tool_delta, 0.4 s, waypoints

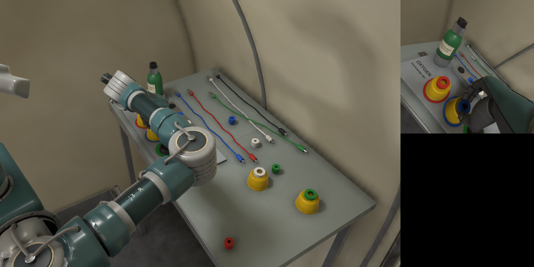R -145 729 857, 1 100 2, 69 -2 73, 25, tips 15 26 124, 24 66 125, 6 67 125, -10 43 56, -22 41 51. Base. Camera 794, 0 67 74, 100 0 0

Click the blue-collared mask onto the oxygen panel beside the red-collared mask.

R471506478500500502510t500494500i500507500m500507500r500499501l501500501 B500500500
